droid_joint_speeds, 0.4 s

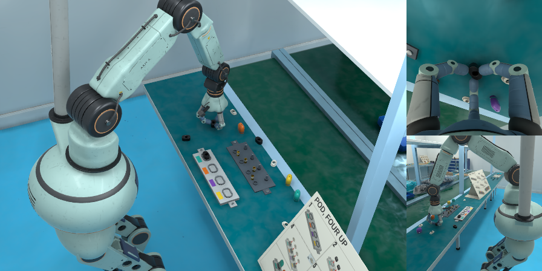R joints -21 45 104 -7 24 -67, 434 179 14, 0 0 -100, -8 100 0, 22, tips 0 -20 132, 16 9 132, -17 9 132. Torso joints 274. Base. Camera -189 -1161 1348, 29 67 -69, 92 -39 1

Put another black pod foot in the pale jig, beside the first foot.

[0.15, -0.28, 0.31, 0.04, -0.03, -0.38, 0.95, 0.000, 0.000, 0.000, 0.000, 0.000, 0.000, 0.000, 0.000, 0.000, 0.000, 0.000, 0.000, 0.000]
